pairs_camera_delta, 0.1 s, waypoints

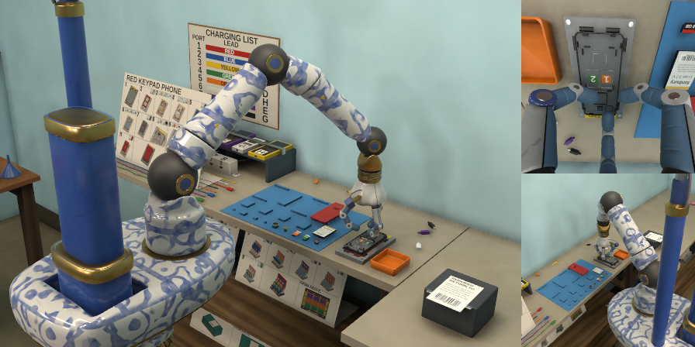R 276 151 1682, 1 92 40, -35 -37 86, 30, tips 0 -23 133, 21 11 133, -20 11 133. Base. Camera 838, 0 -92 -39

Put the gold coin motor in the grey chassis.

position x=-65 y=-12 z=+17 rotation rx=+0.0 ry=-3.8 rz=-1.8 grip=-22 thumb thumb_x=+0 thumb_y=+8 thumb_z=-4 index index_x=-11 index_y=-6 index_z=-6 middle middle_x=+11 middle_y=-6 middle_z=-6 | base forward=+1 left=+0 turn_left=+0.0
